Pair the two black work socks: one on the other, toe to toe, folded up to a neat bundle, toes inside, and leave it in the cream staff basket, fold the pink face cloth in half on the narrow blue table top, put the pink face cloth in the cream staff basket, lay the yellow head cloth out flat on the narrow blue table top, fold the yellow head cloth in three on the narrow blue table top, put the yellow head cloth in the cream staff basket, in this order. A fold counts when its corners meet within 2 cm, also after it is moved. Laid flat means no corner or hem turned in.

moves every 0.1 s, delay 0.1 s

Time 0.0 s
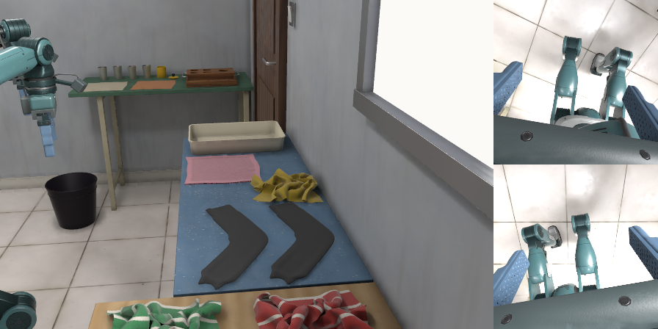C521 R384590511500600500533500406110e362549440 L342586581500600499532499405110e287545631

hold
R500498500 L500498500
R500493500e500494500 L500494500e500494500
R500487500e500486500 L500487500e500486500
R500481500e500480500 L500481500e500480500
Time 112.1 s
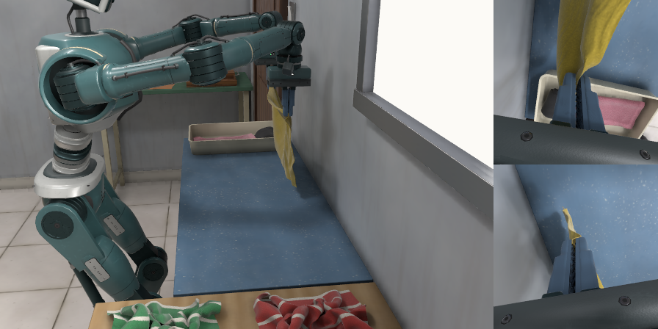C521 R527588567499600500401499489003e476543513 L518588649500600500401500489003e451543680

hold
hold
hold
hold
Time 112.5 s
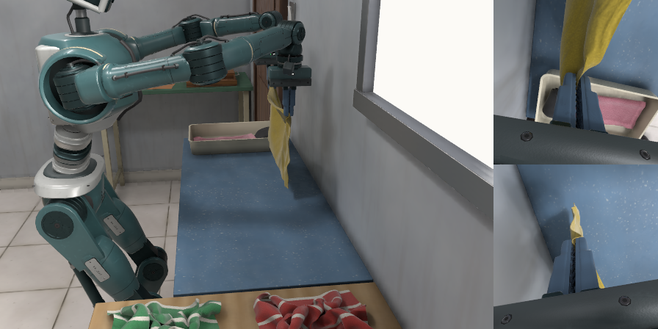C521 R527588567500600500401500489003e476543513 L518588649500600500401500489003e451543680

hold
hold
hold
hold
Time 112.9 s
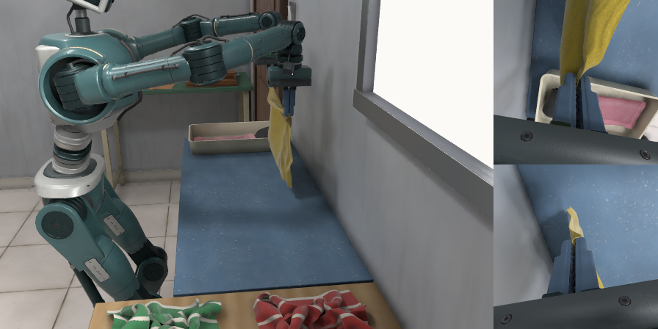C521 R527588567500600500401500489003e476543513 L518588649500600500401500489003e450543681

hold
hold
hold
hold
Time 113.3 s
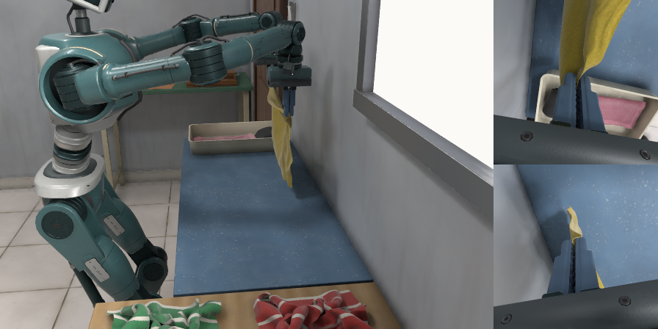C521 R527588567500600500401500489003e476543513 L518588649500600500401500489003e450543681

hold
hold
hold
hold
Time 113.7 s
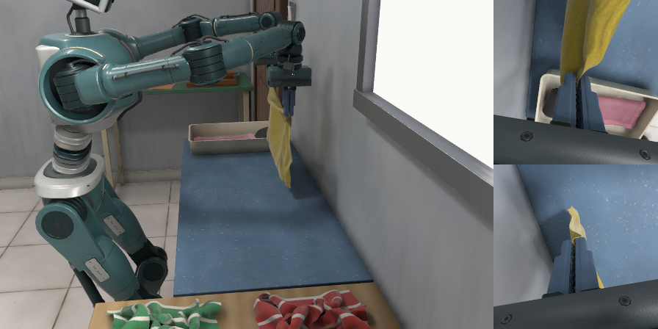C521 R527588567500600500401500489003e476543513 L518588649500600500401500489003e450543681

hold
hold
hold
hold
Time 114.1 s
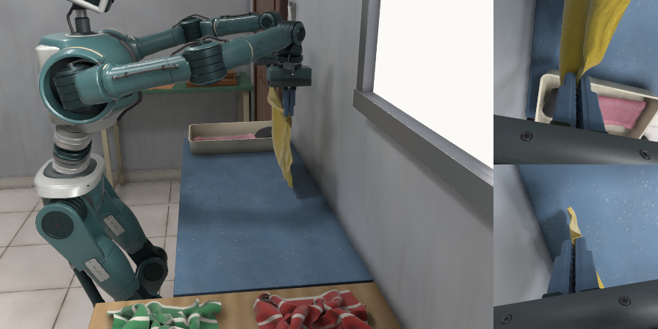C521 R527588567500600500401500489003e476543513 L518588649500600500401500489003e450544681

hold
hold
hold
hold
